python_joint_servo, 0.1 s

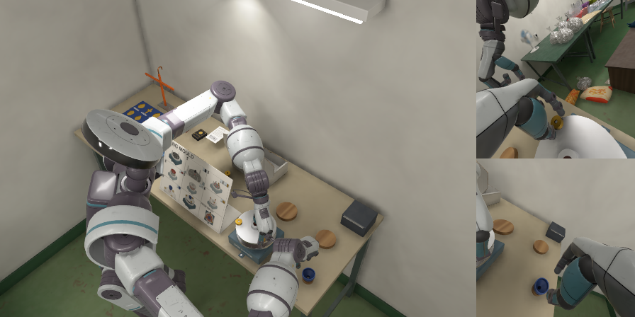R joints 93 55 -89 119 55 -53 38, 638 -116 983, 0 0 -100, 82 57 0, 22, tips 21 29 153, 22 88 155, 9 54 93. L joints 99 51 -104 127 70 -40 6, 495 32 938, 0 0 -100, -26 96 1, 3, tips 3 -42 153, 41 -75 156, 9 -56 87. Torso joints 518. Base. Camera 388 -939 2440, 2 69 -72, 100 -7 -4
right.servo_j([1.632, 0.959, -1.562, 2.084, 0.966, -0.932, 0.670])
right.gripper.move(0.022)
right.move_thumb(0.021, 0.029, 0.153)
right.move_index(0.022, 0.088, 0.155)
right.move_middle(0.009, 0.054, 0.093)
left.servo_j([1.728, 0.887, -1.817, 2.210, 1.213, -0.703, 0.099])
left.gripper.move(0.003)
left.move_thumb(0.003, -0.042, 0.153)
left.move_index(0.041, -0.075, 0.156)
left.move_middle(0.009, -0.056, 0.087)
torso.move(0.518)
base.move(0.000, 0.000, 0.000)

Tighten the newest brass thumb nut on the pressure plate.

right.move_thumb(0.021, 0.028, 0.153)
right.move_index(0.022, 0.087, 0.155)
left.gripper.move(0.016)
left.move_thumb(0.018, -0.033, 0.153)
left.move_index(0.026, -0.084, 0.156)
left.move_middle(0.009, -0.056, 0.086)
